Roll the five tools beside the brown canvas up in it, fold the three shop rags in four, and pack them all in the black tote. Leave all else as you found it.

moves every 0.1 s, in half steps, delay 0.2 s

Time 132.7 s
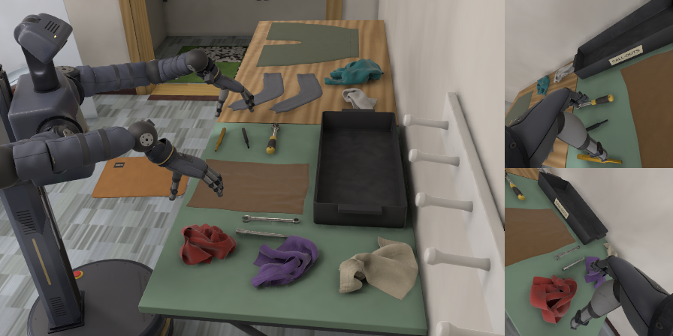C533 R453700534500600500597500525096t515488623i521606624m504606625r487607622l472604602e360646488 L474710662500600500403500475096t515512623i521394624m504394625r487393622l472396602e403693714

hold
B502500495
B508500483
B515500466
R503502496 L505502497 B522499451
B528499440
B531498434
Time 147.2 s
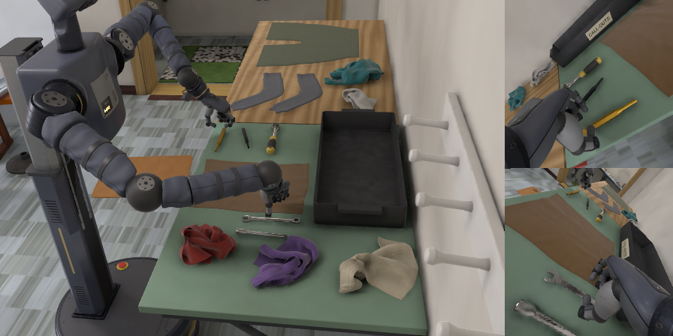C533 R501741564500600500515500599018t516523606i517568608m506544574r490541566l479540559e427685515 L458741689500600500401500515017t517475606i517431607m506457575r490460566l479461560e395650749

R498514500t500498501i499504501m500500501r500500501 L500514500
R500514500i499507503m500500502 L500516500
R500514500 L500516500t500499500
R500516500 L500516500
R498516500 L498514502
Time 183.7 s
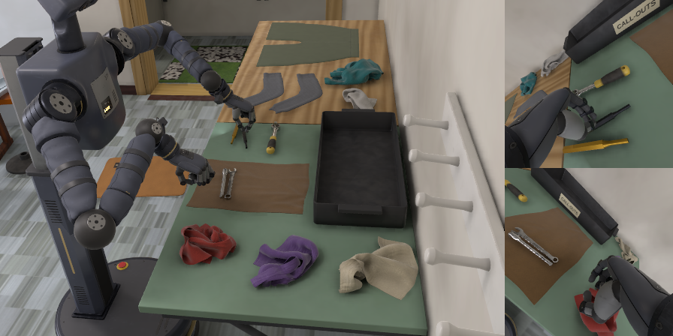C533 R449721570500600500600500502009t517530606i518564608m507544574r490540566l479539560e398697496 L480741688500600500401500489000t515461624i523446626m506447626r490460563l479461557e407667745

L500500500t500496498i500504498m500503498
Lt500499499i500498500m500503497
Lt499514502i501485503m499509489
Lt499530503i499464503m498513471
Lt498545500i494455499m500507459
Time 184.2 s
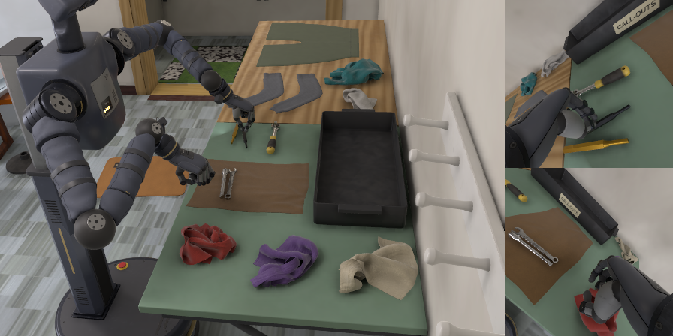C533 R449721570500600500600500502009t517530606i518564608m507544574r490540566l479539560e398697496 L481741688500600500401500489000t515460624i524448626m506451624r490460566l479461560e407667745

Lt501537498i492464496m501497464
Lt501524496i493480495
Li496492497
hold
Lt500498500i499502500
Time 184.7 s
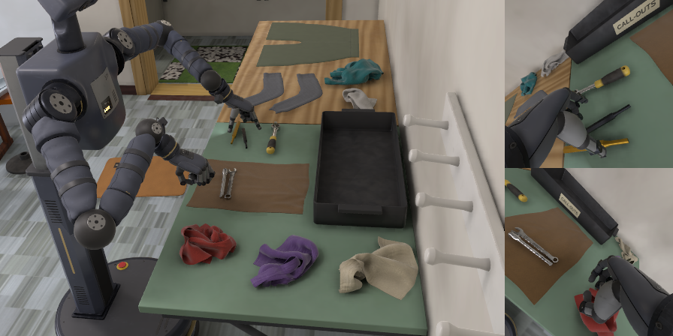C533 R449721570500600500600500502009t517530606i518564608m507544574r490540566l479539560e398697496 L480741688500600500401500489069t515511623i516397625m506457575r490460566l479461560e407667745

Lt500489501i500511501
Lt500485500i500512500
L500502500t500486496
L500502500500500502500t500488489i500509488
L500502500t501488484i501512482
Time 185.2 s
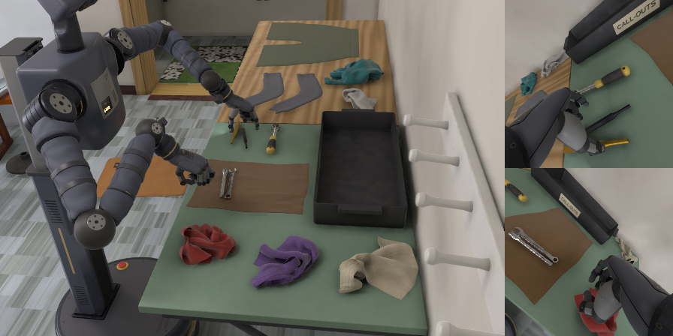C533 R449721570500600500600500502009t517530606i518564608m507544574r490540566l479539560e398697496 L481741688500600500401500489050t515499624i515409626m506457575r490460566l479461560e407667745

L500502500t501490487i501510485
Lt501487493i501509493
L500504500i501510499
L500504498500500502500t501492500i501506500
Lt500499499i500501499m500500498r500500499l500500499
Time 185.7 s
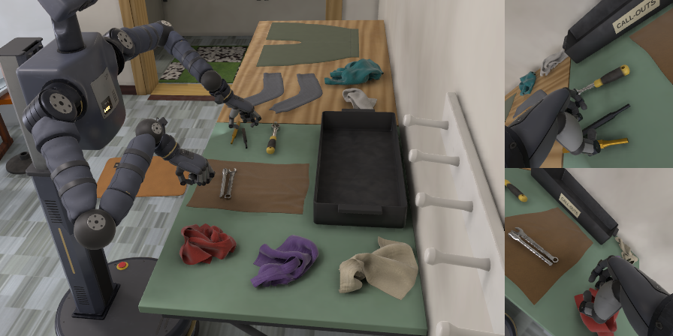C533 R449721570500600500600500502009t517530606i518564608m507544574r490540566l479539560e398697496 L480742688499600500401499489023t516479607i516426608m506457575r490460566l479461560e407667745

Lt500502500i501504500m500499499r500500499l501500500
L500502500t500499500i500501500r499500500
L500502500500500502500t500500499i501506499m500500499r500500499l500500499
L500504500t501496500i500503500m500500501r500500501l500500501
Lt500498499i500502499m500500501r501500500l500500501
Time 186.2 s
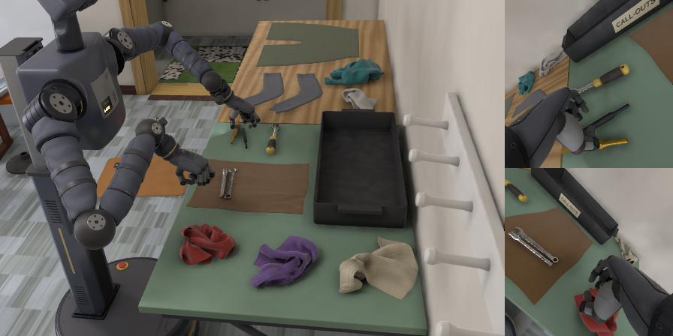C533 R449721570500600500600500502009t517530606i518564608m507544574r490540566l479539560e398697496 L481743688498600499401498489016t517475607i517432608m506456574r490460566l479461559e407668744

L500502500t500501500i500500501r500500501
L500502500t500500499i500501500
L500502500500500502500t501496499i501505499m500500498r500500498l500500498
L500502498t501497500i500501500m501500500r500500499l500500499
L502502498t500500501i500499500m500500501r500500501
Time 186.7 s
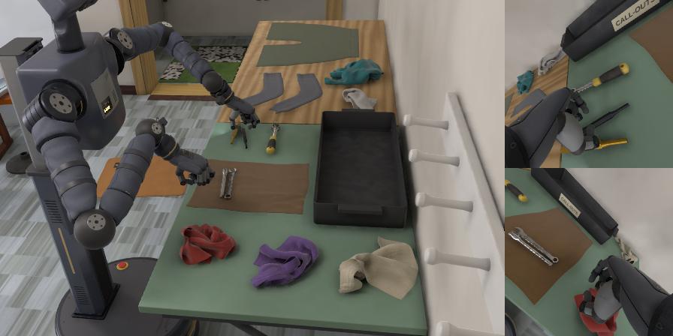C533 R449721570500600500600500502009t517530606i518564608m507544574r490540566l479539560e398697496 L481743688497600499401497489013t517474606i518435608m506456574r490460566l479461560e408668744

L500502500t500500501r500500501
L500502502
L500502500502500502500
L500502500
L500502500
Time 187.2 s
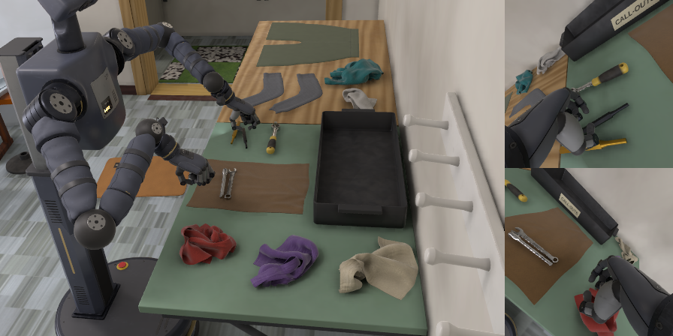C533 R449721570500600500600500502009t517530606i518564608m507544574r490540566l479539560e398697496 L481744688496600499401496489010t518471607i518435607m506456575r490460566l478461559e408669744

L500502500
L500502500
hold
L500502500500502502500
hold
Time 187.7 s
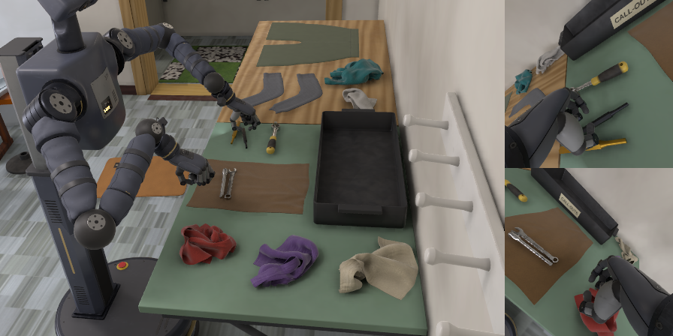C533 R449721570500600500600500502009t517530606i518564608m507544574r490540566l479539560e398697496 L481745688495600500401495488010t518471607i518435607m506456575r490460566l478461559e408669744

L500498500500500500500
hold
L500500500
L500504500
L498510500
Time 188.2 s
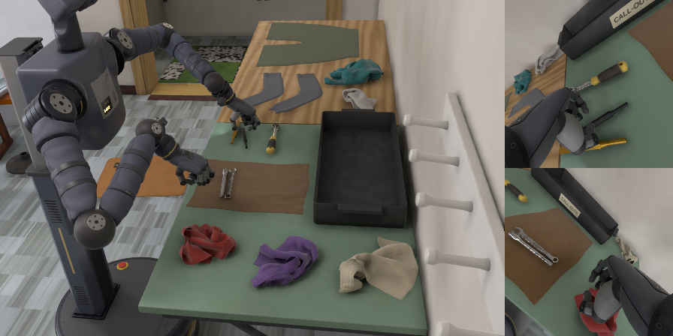C533 R449721570500600500600500502009t517530606i518564608m507544574r490540566l479539560e398697496 L481745688495600500401495489010t518471607i518435607m506456575r490460566l478461559e408669744

L498518500
L498524500
L498524500
L498520500
L498516500
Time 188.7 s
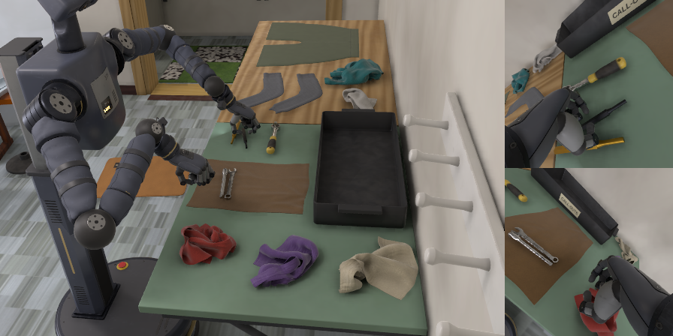C533 R449721570500600500600500502009t517530606i518564608m507544574r490540566l479539560e398697496 L480749688495600500401495489010t518471607i518435607m506456575r490460566l478461559e409671743

L498514500
hold
hold
L500506502
Lt499501500
Lt499498500i500501500
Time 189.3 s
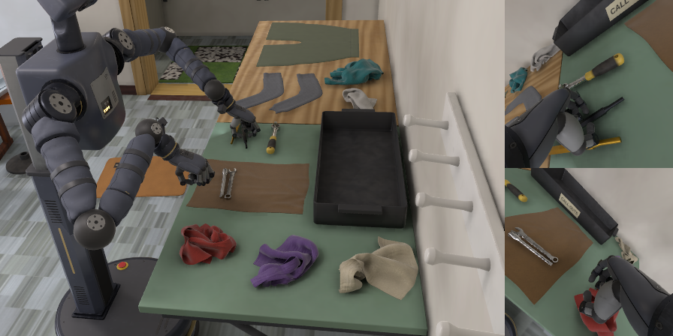C533 R449721570500600500600500502009t517530606i518564608m507544574r490540566l479539560e398697496 L480752687494600500401494489010t518471606i518435607m506456575r490460566l478461559e409673743

Lt499495500i500505500
L498504502498500498500t500495500
Li500505500
L500504502t500502500i501505500
Lt500504500i501505500
Lt499503500i500501500
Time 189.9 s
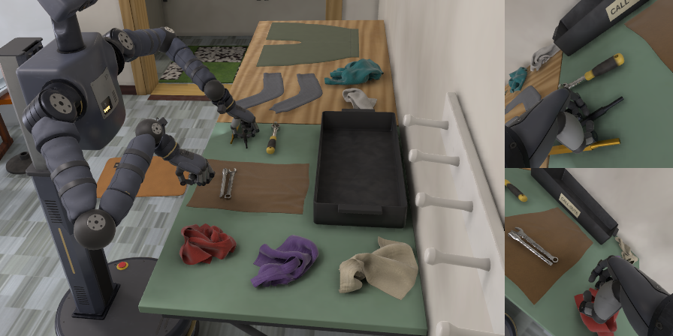C533 R449721570500600500600500502009t517530606i518564608m507544574r490540566l479539560e398697496 L480752687495600499401495489003t518467606i518441608m506457574r490460566l478461559e409673743

Lt500498499i500501499m500500499r500500499
Lt500495498i500503498m500500497r500500497l501500498
L500502500t500496499i500503499
Lm500500497r500500497l501500497
Li501503499m500500497r500500497
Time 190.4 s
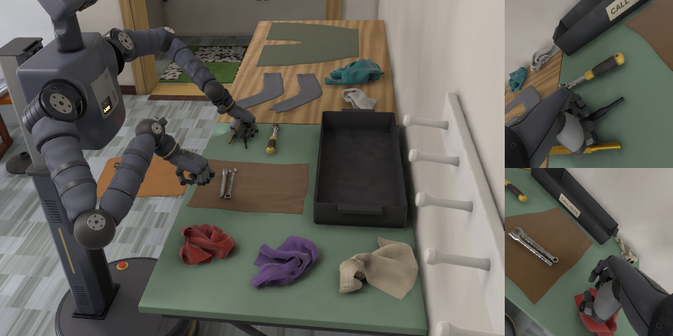C533 R449721570500600500600500503009t517530606i518564608m507544574r490540566l479539560e398697496 L480752687495600499401495489002t518467606i519443607m506456573r490460564l479461558e409673743

Lt500497499m500500497r500500497l500500498
Lm500500497l500499498
Lt500498499i500504498m500500497r500499498
hold
Lr499499500
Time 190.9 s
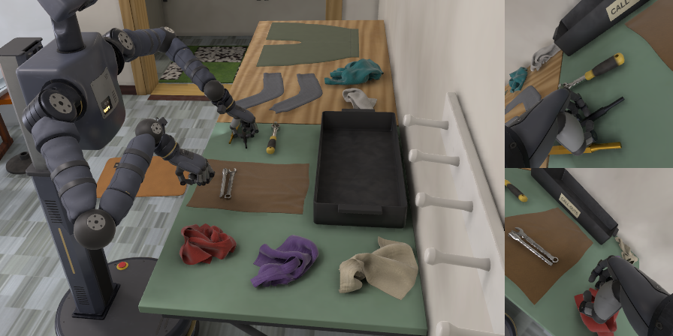C533 R449721570500600500600500503009t517530606i518564608m507544574r490540566l479539560e398697496 L480752687495600499401495489002t518466606i519443607m506456567r490460560l479460554e409673743

Lm500500501
Ll500500501
L500502500
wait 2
L500496500
L500490500
L502484500502500500500t500497498
L500480500t500496498i501505498m500499499r500499499l500500499
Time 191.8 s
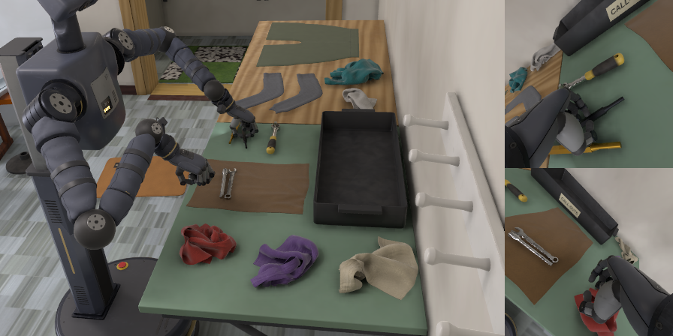C533 R449721570500600500600500502009t517530606i518564608m507544574r490540566l479539560e398697496 L480752687495600499401495489002t518466606i518443608m506456567r490459560l478460555e409673743

L500478500t500497498m500499498r500499498
L500476500l501499498
L500478500t500496498i501506497m500500498r500499498l501499498
L500480498500500502500t500495498m500500498r500499498
L500484498t500494497i501507496l500500499
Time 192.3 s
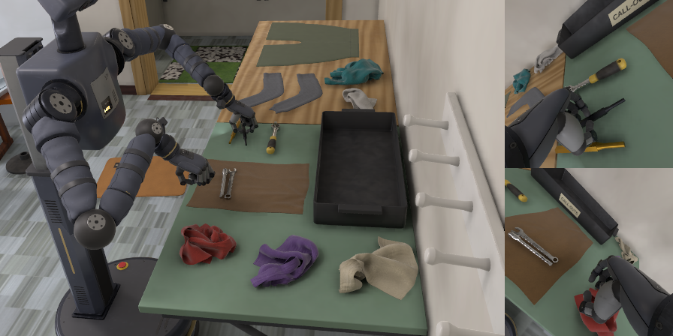C533 R449721570500600500600500502009t517530606i518564608m507544574r490540566l479539560e398697496 L480747687495600500401495489002t518466606i519443608m506455565r490458558l478459553e408670743

L500490500t500493497i501508496l500500499
L500494500t501492496i502508495m500499499r500499499
hold
hold
Lt500492496
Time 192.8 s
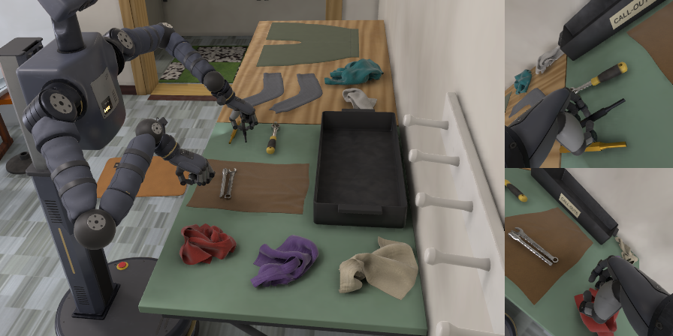C533 R449721570500600500600500502009t517530606i518564608m507544574r490540566l479539560e398697496 L480744687494600500401494489002t518466607i519444608m506455563r490457556l478459551e408669744

hold
L499496485
L498490469500502498500
L498486453500504498500
L498484442500506498500
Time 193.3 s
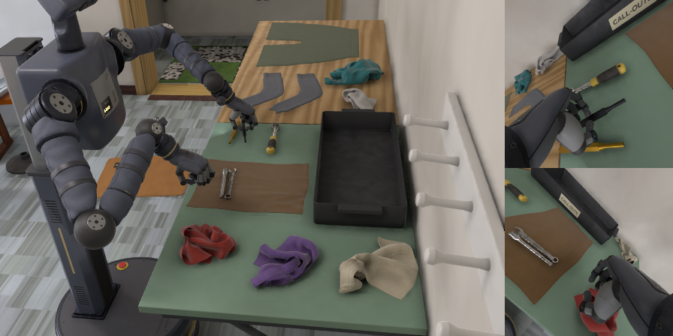C533 R449721570500600500600500502009t517530606i518564608m507544574r490540566l479539560e398697496 L480743684495600500401495489002t518466607i519444608m506455563r490457556l478459551e409671743

L499486438500506498500
L497490438500504498500
L497494438500504498500
L495498438500506498500
L495500436500506498500
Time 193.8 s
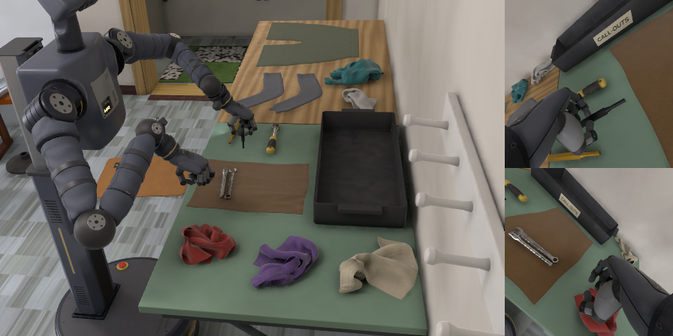C533 R449721570500600500600500502009t517530606i518564608m507544574r490540566l479539560e398697496 L480740670496600500400496493002t518466607i519444608m506455563r490457556l478459551e415678738

L493500435e535534462
L494500433500504500500e537530461
L496500434498506498500
L496502434498506498500
L494502433500506498500
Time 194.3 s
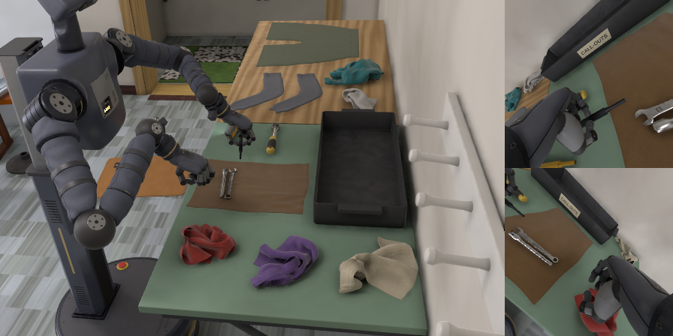C533 R449721570500600500600500502009t517530606i518564608m507544574r490540566l479539560e398697496 L478740652497600500400497498002t518466607i519444608m506455563r490457556l478459551e424688729

L494502433
L493502435500504500500
L493504437500506500500
L494504441500506498500
L494504443498504498500e522516454
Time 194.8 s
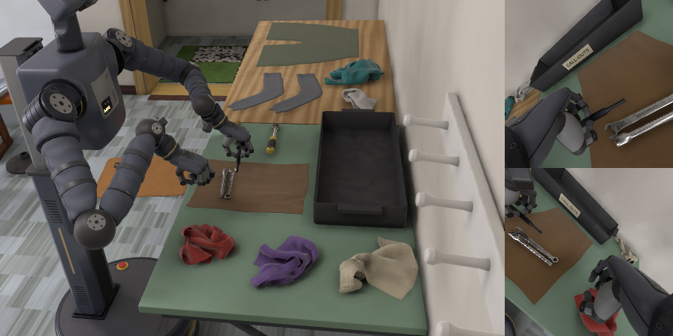C533 R449721570500600500600500502009t517530606i518564608m507544574r490540566l479539560e398697496 L477741633499600501400499504002t518466607i519444608m506455563r490457556l478459551e433698712

L495504446498504498500
L494510450500506498500
L495516454500506500500
L495528464500504500500
L497536475
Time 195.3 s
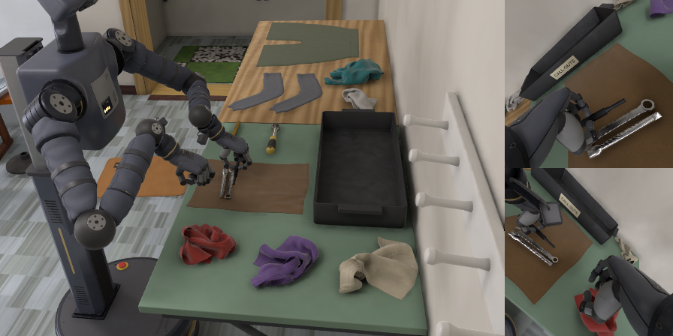C533 R449721570500600500600500502009t517530606i518564608m507544574r490540566l479539560e398697496 L475744618500600501400500508002t518466607i519444608m506455563r490457556l478459551e437703700

L499532487500502500500
L498520498
L500508502
hold
hold
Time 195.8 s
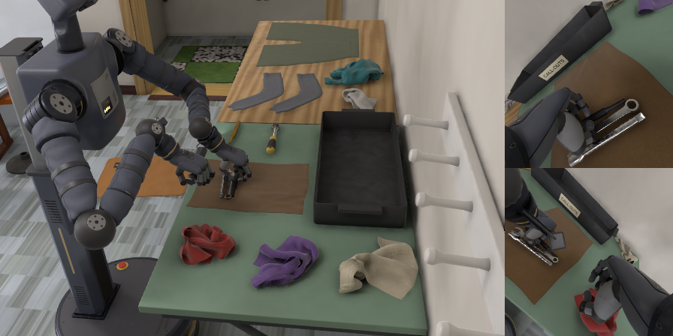C533 R449721570500600500600500503009t517530606i518564608m507544574r490540566l479539560e398697496 L475750615500600501400500510002t518466607i519444608m506455563r490457556l478459551e436706697

hold
L500500500t500496498i500504498
Lt499500500i500501500
Lt500502500i500498500
Lt500503501i500497500
Lt501504500i500496499
Lt500503500i499494500m500501504r500502503l500501501
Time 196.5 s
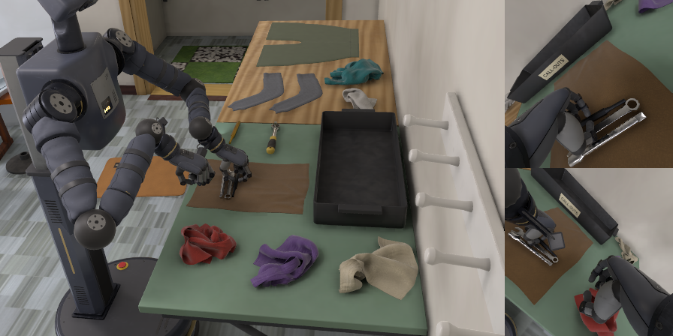C533 R449721570500600500600500502009t517530606i518564608m507544574r490540566l479539560e398697496 L475751615500600501400500510003t518467607i519443609m506455563r490457556l478459551e436706698

Lt500501499m500502507r500501503l501502505
Li499497500m500502507r500502506
Lm500500506r500501504
Lm500500504r500500503l500500502
Lm500500503r500500502l500500502
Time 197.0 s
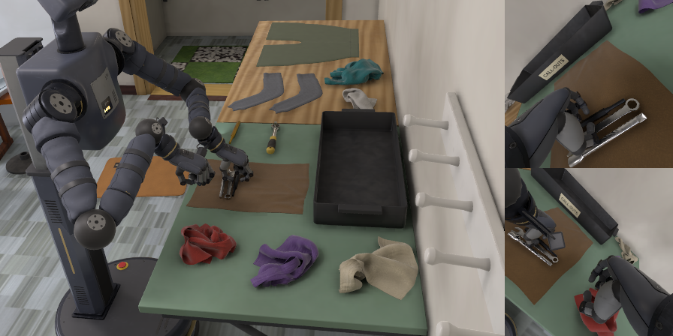C533 R449721570500600500600500502009t517530606i518564608m507544574r490540566l479539560e398697496 L475751615500600501400500510009t518470606i518436608m506457569r490458560l479461555e436706697

Lr500500502
Lr500500502l500500502
Lr500500502
Lr500501501
L500486500r500501501
L498464502498500500500
L499452506e512482509
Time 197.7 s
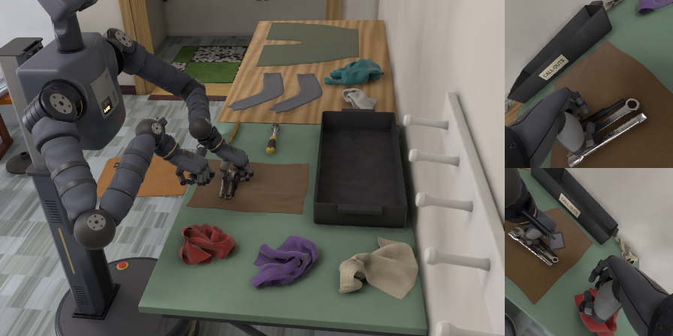C533 R449721570500600500600500502009t517530606i518564608m507544574r490540566l479539560e398697496 L475751615500600501400500510009t518470606i518436608m506457574r490459565l478461559e436706697

L498458512e512480513
L495468523500502500500
L494478540
L494484558500502500500t500501500i500499500
L495488574
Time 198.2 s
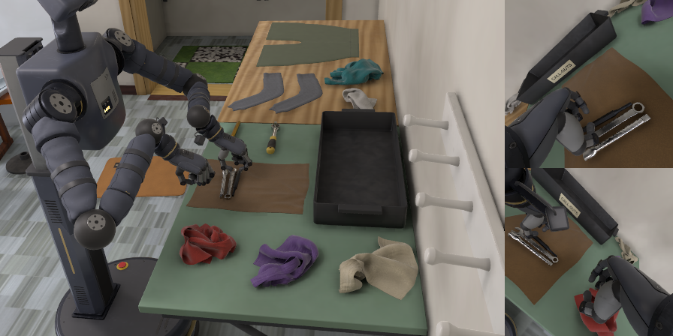C533 R449721570500600500600500503009t517530606i518564608m507544574r490540566l479539560e398697496 L474741618500600500401500510009t518470606i518436608m506457574r490460566l478461559e438702701

L494488585500502500500
L493492592e457450589
L496492597500502500500
L495494601500504500500
L495496601t499501500i499499500
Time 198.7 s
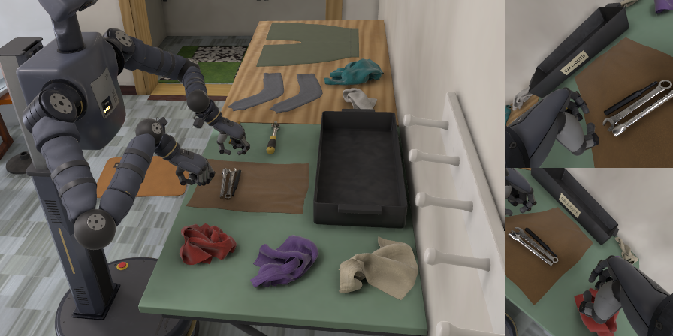C533 R449721570500600500600500503009t517530606i518564608m507544574r490540566l479539560e398697496 L473737641501600500401501512011t518471606i518435608m506457574r490460566l478461559e426690725

L496496597500502500500
L497498591
L498500585
L499504582
L500510580
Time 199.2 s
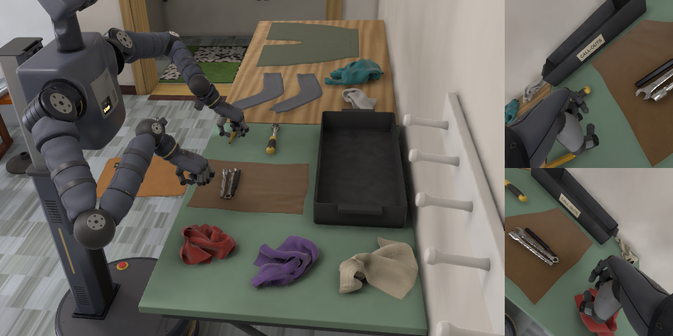C533 R449721570500600500600500503009t517530606i518564608m507544574r490540566l479539560e398697496 L472736665501600500401501514012t517472606i517434608m506457574r490460566l478461559e412674741

L500514580
L500518578
L501520574
L502520568
L500520557
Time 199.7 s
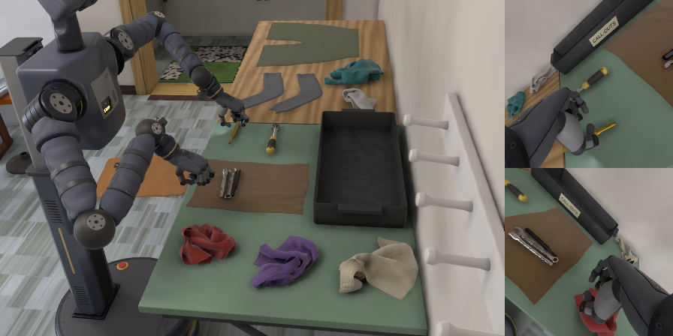C533 R449721570500600500600500502009t517530606i518564608m507544574r490540566l479539560e398697496 L472739686501600500401501514012t517472606i517434608m506457574r490460566l478461559e401658748

L501516545
L500510529500502500500
L499504512
hold
L500500500
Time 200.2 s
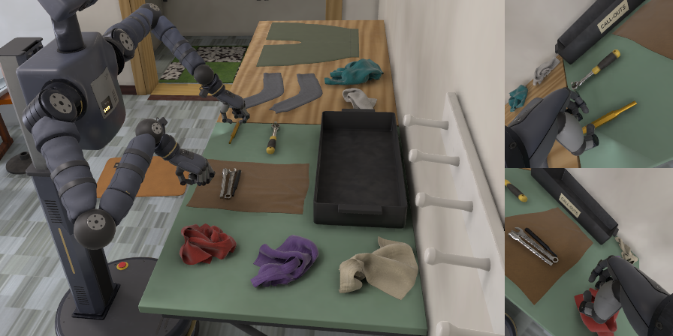C533 R449721570500600500600500502009t517530606i518564608m507544574r490540566l479539560e398697496 L472744700501600500401501515012t517472606i517434608m506457574r490460566l478461559e397651749

hold
L500504500
L500510500
L500518500500502500500
L498524500500504500500
L498526500500506500500
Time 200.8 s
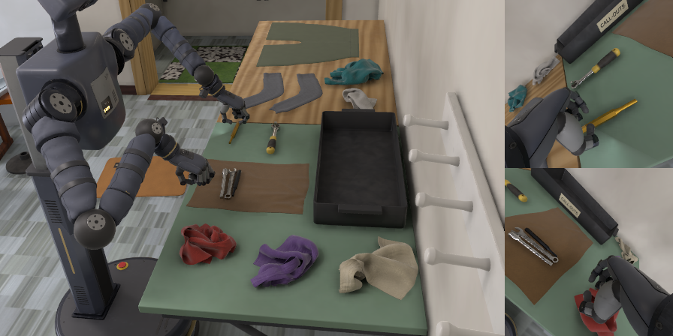C533 R449721570500600500600500502009t517530606i518564608m507544574r490540566l479539560e398697496 L472745701500600500401501515012t517472606i517434608m506457574r490460566l478461559e397652749

L498526500
L500522500502502500500
L500516500502502500500
L500508500500502500500
hold
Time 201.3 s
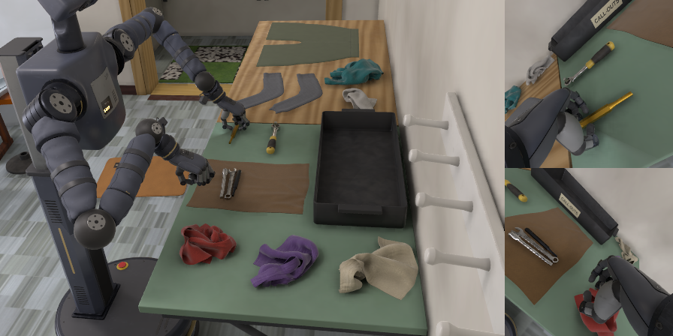C533 R449721570500600500600500502009t517530606i518564608m507544574r490540566l479539560e398697496 L471751701500600500402500519012t517472606i517434608m506457574r490460566l478461559e398656748

L500500500
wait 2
Lt501495500i501505500
hold
Lt500496500i500505500
Lt500503500i501505500
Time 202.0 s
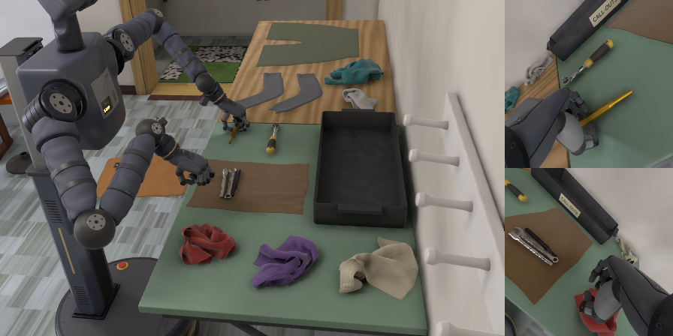C533 R449721570500600500600500502009t517530606i518564608m507544574r490540566l479539560e398697496 L472753701500600500402500519008t518470606i518436608m506457574r490460566l478461559e399657748

Li501505500
L500502500t500500499i500502498
L498504500t500495498i500504497m500500498r500500498l501500498
L498504500t501491497i501506496m500500497r500500497
Lm500500497r500500497l501499497
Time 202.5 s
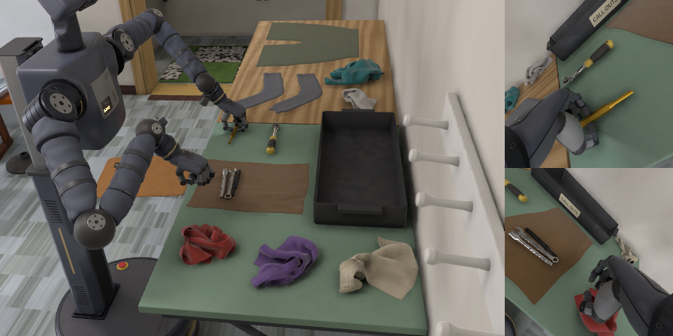C533 R449721570500600500600500502009t517530606i518564608m507544574r490540566l479539560e398697496 L472753701500600500402500519007t518471606i519442608m506457574r490460566l478461559e399657748

Lt501492497i502509496m500500497r500500497
L500504500m500500497r500500497l500500498
Lt500493497m500500497r500500497l500500498
Lm500500497r500500497l500500498
L500502500
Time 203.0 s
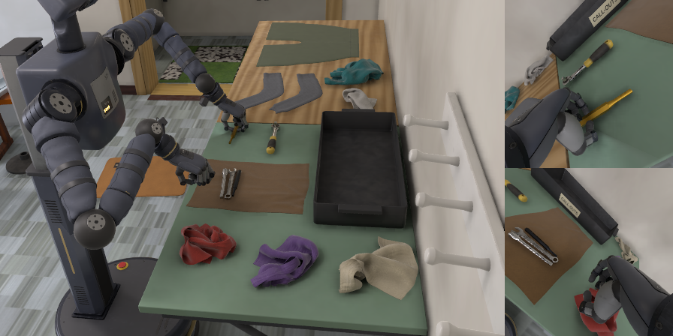C533 R449721570500600500600500502009t517530606i518564608m507544574r490540566l479539560e398697496 L472753701500600500402500519003t518467606i519442607m506457569r490460561l479460555e399657748

Lm500500497r500499497l500499498
L500504500
hold
Li500508497m500499498r499499499l500499499
L500502500
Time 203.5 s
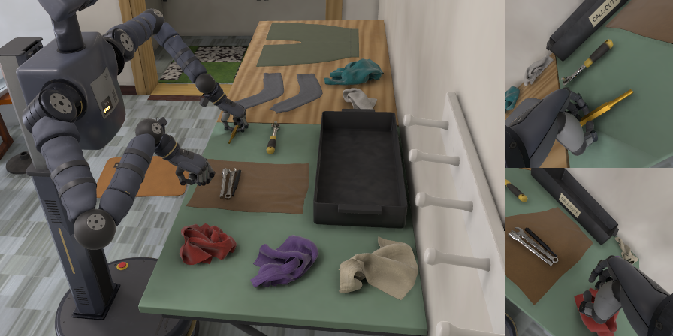C533 R449721570500600500600500502009t517530606i518564608m507544574r490540566l479539560e398697496 L472753701500600500402500519002t518467606i519443607m506456565r490459557l478459552e399657748

hold
Lt501493496m500499499r500498499l500500499
hold
hold
L500496500
